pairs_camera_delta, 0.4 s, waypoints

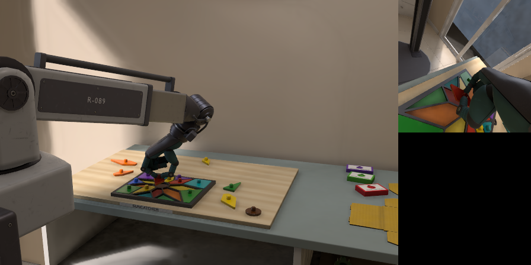R -114 134 1253, 0 97 25, -100 0 3, 0, tips 18 36 104, 19 59 104, 7 33 76, -8 30 69, -17 31 61. Base. Camera 489, 0 -97 -24

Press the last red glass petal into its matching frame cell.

position x=-9 y=+14 z=+1 rotation rx=-0.4 ry=-3.9 rz=-0.6 grip=+1 thumb thumb_x=+0 thumb_y=+1 thumb_z=-1 index index_x=+0 index_y=-3 index_z=-1 middle middle_x=+0 middle_y=+0 middle_z=+0 ring ring_x=+0 ring_y=+0 ring_z=+0 little little_x=+1 little_y=+0 little_z=+1 | base forward=+0 left=-1 turn_left=+0.0
